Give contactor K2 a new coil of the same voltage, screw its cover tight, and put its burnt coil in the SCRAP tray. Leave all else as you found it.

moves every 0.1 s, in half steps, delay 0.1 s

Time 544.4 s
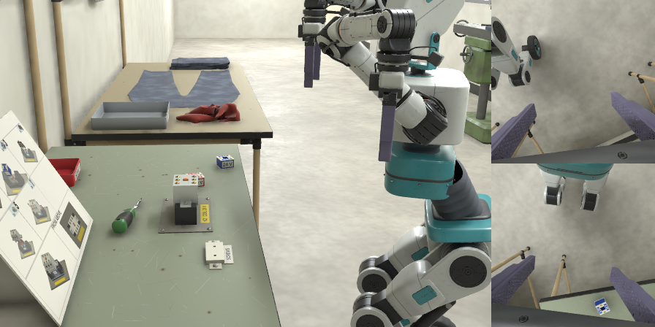C519 R551579674500600500474500403128e605526724 L578593547500600500475500403128e560540619

hold
R500496500 L500496500
R500486500e500484500 L500484500e500484500
R500470500e500468500 L500470500e500468500
R500458500e500460500 L500460500e500460500
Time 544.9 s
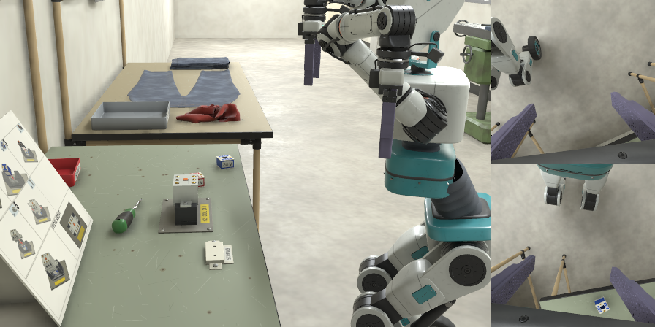C519 R551575674500600500474500403128e605523724 L578589547500600500475500403128e560536619

R500450500e499460498 L500450500e502458499
R500452500e499460498 L500450500e502456499
R500458500e500460500 L500458500e500458500
R500460500e500460500 L500460500e500460500
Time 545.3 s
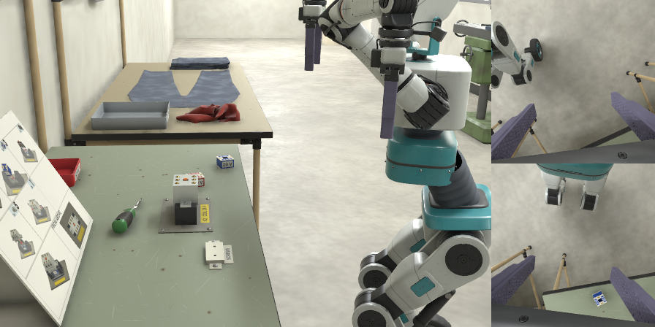C519 R551564674500600500474500403128e605514724 L578579547500600500474500403128e561527619

R500460500e500460500 L500460500e500460500
R502462499e500460500 L500462500e500460500
R502464499e500460500 L500464500e500460500
R500462500e500460500 L500464500e500460500
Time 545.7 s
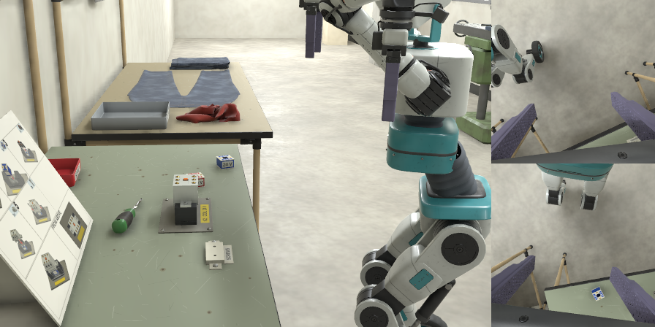C519 R552556674500600500475500403128e605505724 L578570547500600500475500403128e561518619

R498460501e500460500 L500462500e500460500
R500466500e501460502 L500466500e498462501
R500480500e499468503 L500480500e496472500
R500494500
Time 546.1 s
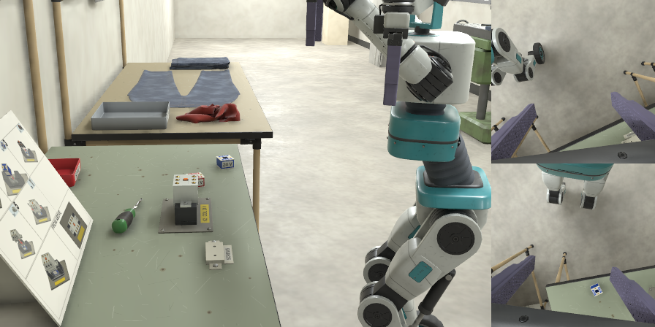C519 R552549674500600500475500403128e605498724 L578563547500600500475500403128e561511619

hold
hold
hold
hold
hold
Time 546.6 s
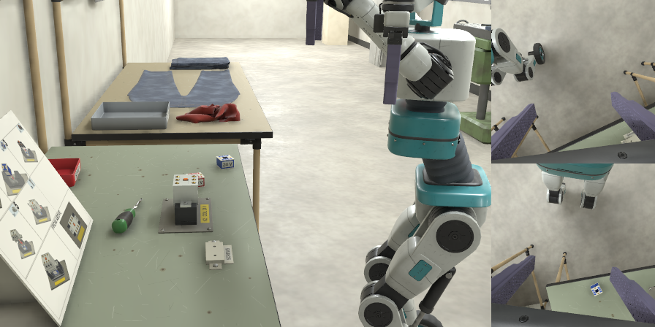C519 R552549674500600500474500403128e605496724 L578563547500600500475500403128e560510619

L497500499
L494504499501498502500
L492510495499498503500e490510495
L490514495499496506500e483516492
L486518492500494507500e481520488
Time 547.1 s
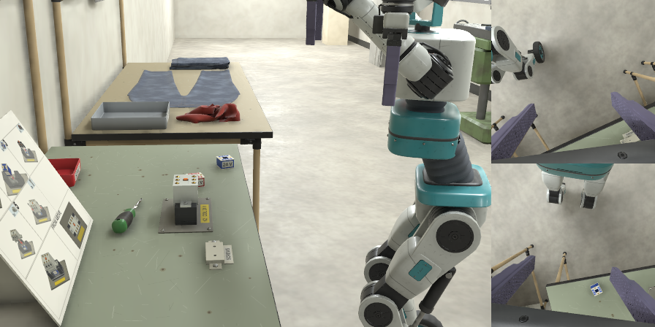C519 R552549674500600500474500403128e605496724 L577565547498600499476499403128e558512618

L484522489500494507500e479524485
L482524486498494508500e475528483
L478526480495492510500e472534482
L478528476493490511500e472540477
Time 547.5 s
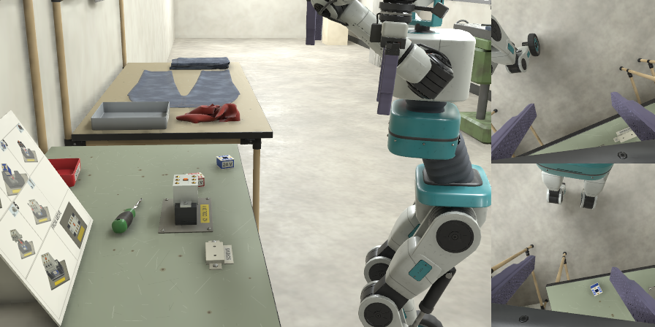C519 R552549674500600500474500403128e605496724 L574569544493600499480497402128e554516615

L479528470491490512500e470544474
L482528464490490514500e469548470
L485526457485488514500e471554468
L488520451481488514500e472562463
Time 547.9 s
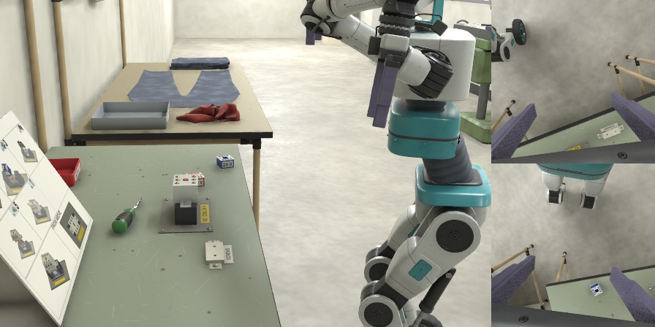C519 R552549674500600500474500403128e605496724 L569575538484598491488489401128e547526610

L493514443478488514500e475566459
L501508436473490514500e479570454
L506498430468492513500e483572454
L509484426461492510500e489578452
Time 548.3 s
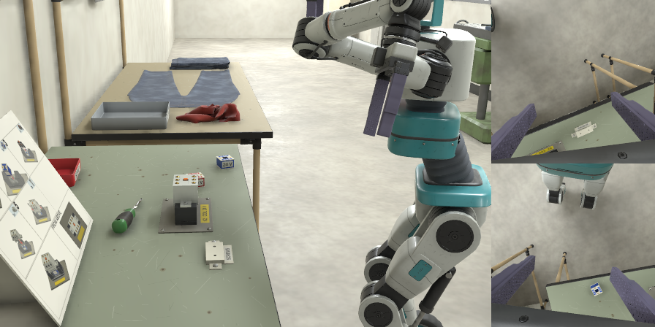C519 R552549674500600500474500403128e605496725 L568579523474592470500469405128e541544598

L515468425456494508500e495582449
L520452426449498505500e502580447
Re500500500 L522436432444504501500e510580444
L518418442440508497500e516580443
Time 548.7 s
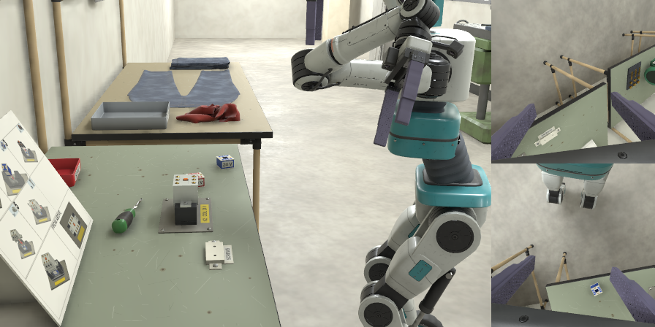C519 R552549674500600500474500403128e605496724 L571570507471574439505438422128e541563586

L514402454436510492500e526580439
L504390469435514486500e534576437
L490386487432520478500e544568438
L473386505434524473500e548562440
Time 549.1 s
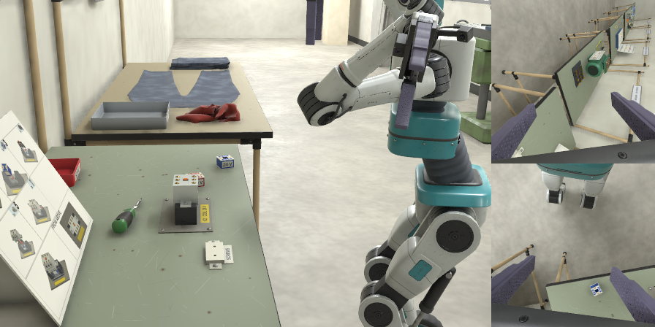C519 R552549674500600500474500403128e605496724 L574548498469540413492408461128e549579572

L456396520438528468500e552558440
L440414532442530463500e559552443
L428434542447530460500e562546448
L417454549451532459500e562536452
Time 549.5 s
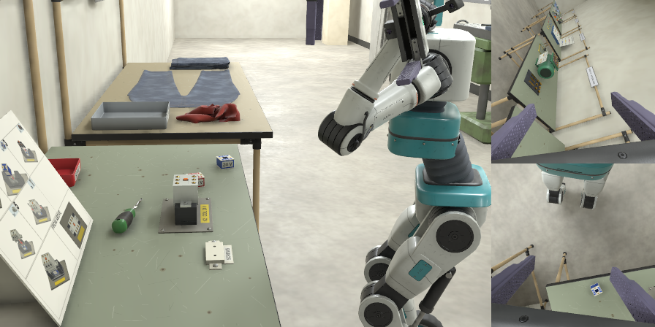C519 R552549674500600500474500403128e605496725 L563526504457507410463407510128e562591559

L411472553458534458500e561528455
L408490560462536458500e561518458
L409508566466536457500e560512460
L411526569471536457500e558506461
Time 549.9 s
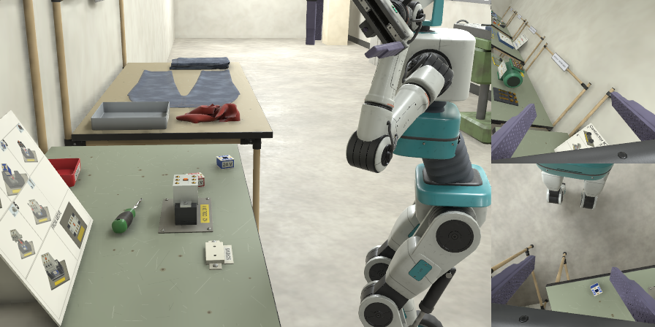C519 R552549674500600500474500403128e605496724 L543522517436498423444433549128e576595549

L417540570474536457500e558498464
L425554570480532460500e553494467
L436564563489528462500e548488471
L445570553494522468500e544486475
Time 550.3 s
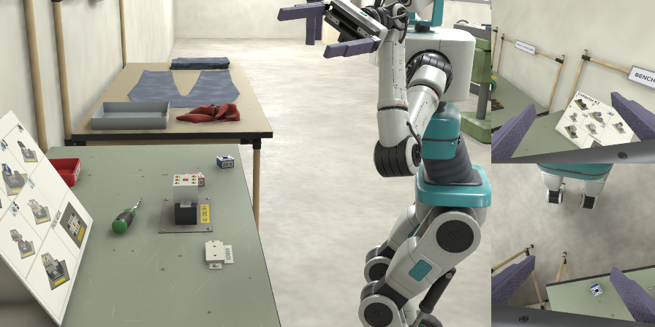C519 R552549674500600500474500403128e605496724 L525532533420509441442463573128e588593541

L454572540501514476500e538488479
L461572529506508480500e535488481
L470570521509502485500e533486484
L477568512513498490500e530488488
